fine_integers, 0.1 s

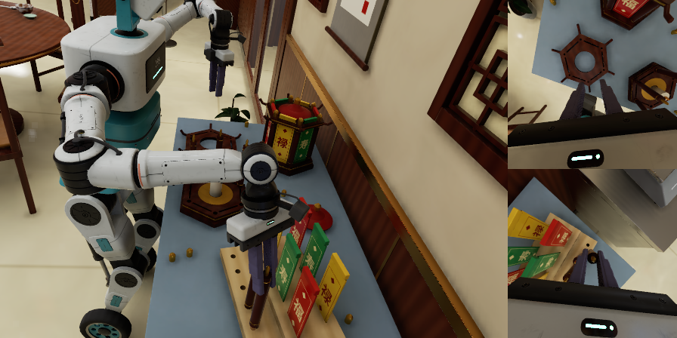R 515 -569 242, 20 -21 -96, -73 -68 0, 21. L 299 250 274, 0 0 -100, 64 -77 0, 35. Base. Camera 431 -1027 834, 4 82 -57, 99 5 15
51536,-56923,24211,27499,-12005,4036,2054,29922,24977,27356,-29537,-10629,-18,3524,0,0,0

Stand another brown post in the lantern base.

48221,-53587,25213,27271,-12470,3870,0,29934,24982,27349,-29534,-10627,-21,3524,1,-8,1
